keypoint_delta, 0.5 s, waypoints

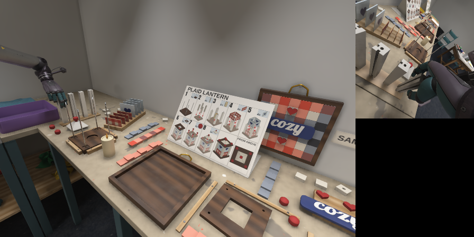R -642 342 888, 0 100 0, 82 0 -57, 39, tips 15 20 124, 24 74 125, 6 74 125, -10 40 67, -21 39 60. Base. Camera 466, 2 41 91, 100 -4 0

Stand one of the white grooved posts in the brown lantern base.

R500500500515499490485499511t500509500i500490500m500490500l500500500 B500500500
